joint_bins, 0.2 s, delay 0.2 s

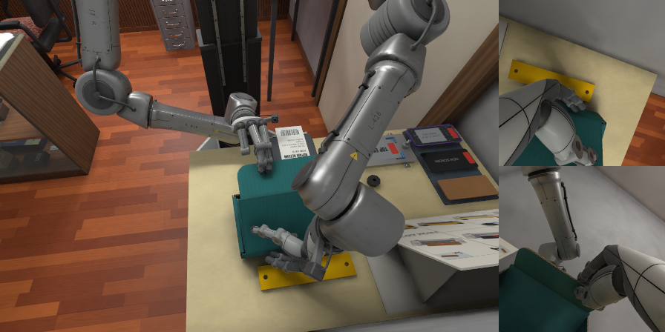R joints 27 25 -81 90 -82 -89 112, 547 -37 991, 96 -5 -27, 27 -2 96, 0, tips 19 51 131, 24 63 135, 10 64 134, -11 47 60. L joints 64 14 -63 52 86 -73 91, 675 -64 904, -51 -70 -51, -40 -33 85, 72, tips 12 -7 134, 26 -94 135, 9 -99 135, -11 -44 71. Torso joints 850. Base. Camera 810 -116 1423, -54 10 -84, 22 98 -2

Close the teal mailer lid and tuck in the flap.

130 129 126 130 135 128 127 0 128 129 126 128 129 128 128 128 128 128 128 128 128 129 128 131 128 128 129 138 128 128 128 128 128 128 128 128 128 128 128 128 128 128 128 128
